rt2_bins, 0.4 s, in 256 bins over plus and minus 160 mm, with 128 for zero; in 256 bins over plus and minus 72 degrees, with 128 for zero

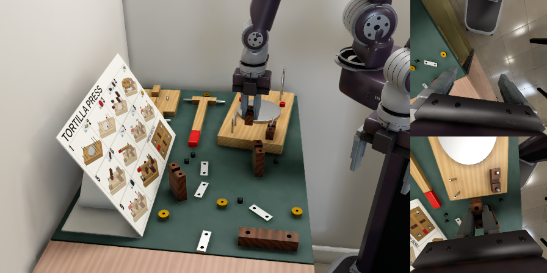R 249 -386 990, 1 1 -100, -49 87 1, 21. L 350 14 1056, 0 0 -100, 0 100 0, 94. Base. Camera 1078 224 1602, -61 -57 -56, -68 73 -1

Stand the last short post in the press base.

0 114 81 119 128 128 125 255 128 128 128 128 128 128 0 128 128 128
